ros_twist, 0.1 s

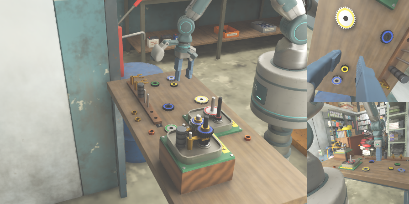R 549 -42 888, 10 4 -99, 94 31 11, 45. Base. Camera 846 1301 1567, -11 -85 -51, -99 13 0

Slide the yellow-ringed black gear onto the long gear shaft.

twist: {linear: {x: 0.053, y: -0.207, z: -0.090}, angular: {x: 0.01, y: 0.02, z: -0.24}}
gripper: {position: 0.045}
cmd_vel: {linear: {x: 0.000, y: 0.000}, angular: {z: 0.00}}
